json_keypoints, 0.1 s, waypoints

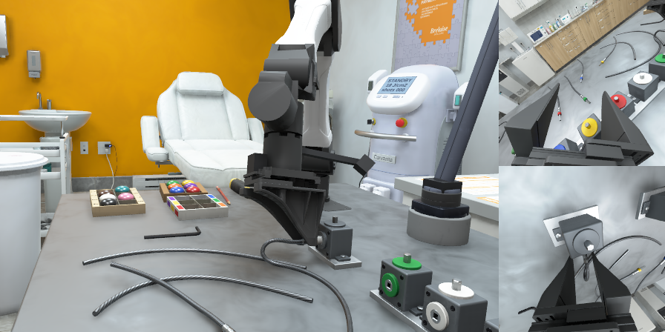R 279 14 33, 15 28 -95, 6 95 29, 33. L 283 361 112, 85 -49 -19, -49 -61 -62, 75. Camera 601 514 230, -41 -90 -16, -91 41 3
{"right": {"points": [260.4, -19.8, 147.0, 277.3, -11.1, 25.6, 280.4, 39.5, 41.2]}, "left": {"points": [180.6, 419.9, 134.0, 259.2, 331.5, 82.4, 306.0, 389.9, 141.0]}}

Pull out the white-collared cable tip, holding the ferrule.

{"right": {"points": [261.3, -18.6, 145.4, 277.8, -10.3, 23.9, 281.2, 40.3, 39.4]}}
